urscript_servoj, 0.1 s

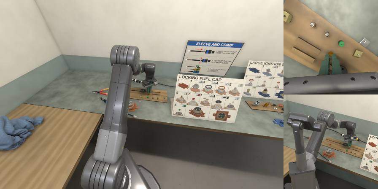R joints 47 55 59 0 66 -42, 442 -510 43, 0 0 -100, 10 100 0, 6. Torso joints 395. Camera -100 -51 643, 61 -43 -67, -58 -82 0
servoj([0.8261, 0.9629, 1.0323, 0.0039, 1.1447, -0.7278])
rq_move(241)
set_torso([0.395])

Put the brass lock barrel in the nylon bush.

servoj([0.8219, 0.9485, 1.0343, -0.0056, 1.1563, -0.6849])
rq_move(255)
